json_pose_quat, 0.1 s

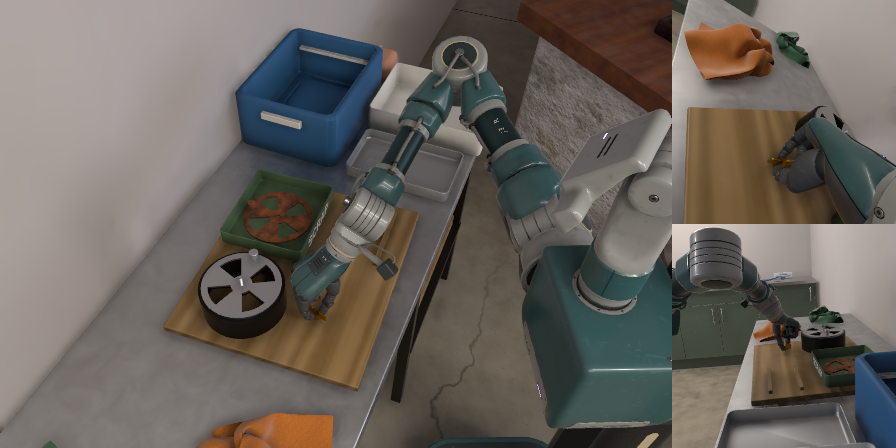R 433 -177 39, 1 1 -100, 89 46 1, 3, tips 15 34 124, 16 60 125, 7 44 65, -10 41 58, -21 41 52. Camera 410 461 976, -1 -67 -74, -100 2 0
{"arm": {"position": [0.433, -0.177, 0.039], "rotation": [0.004, 0.520, 0.854, 0.006], "gripper": 0.003, "thumb": [0.015, 0.034, 0.124], "index": [0.016, 0.060, 0.125], "middle": [0.007, 0.044, 0.065], "ring": [-0.010, 0.041, 0.058], "little": [-0.021, 0.041, 0.052]}}

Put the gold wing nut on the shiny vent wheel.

{"arm": {"position": [0.435, -0.177, 0.081], "rotation": [0.004, 0.516, 0.856, 0.007], "gripper": 0.000, "thumb": [0.016, 0.047, 0.120], "index": [0.017, 0.048, 0.121], "middle": [0.007, 0.044, 0.063], "ring": [-0.010, 0.041, 0.056]}}
